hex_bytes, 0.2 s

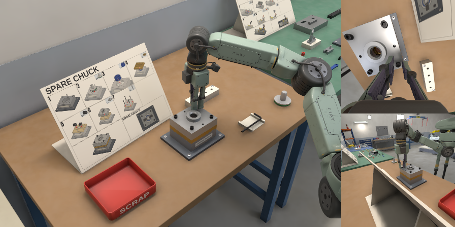R 83 763 1008, 0 100 0, -41 0 91, 21. Base. Camera 880, 0 63 78, 100 1 0

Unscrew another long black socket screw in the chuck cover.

803804801805803855D38800800800
